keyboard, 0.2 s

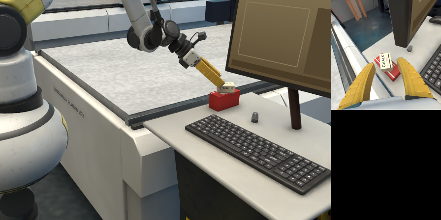R 204 449 1254, 75 66 2, 2 0 -100, 67. Camera 553, 1 41 91, 100 -1 0

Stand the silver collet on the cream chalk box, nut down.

> a6 r10 s29 q3 j1 x1
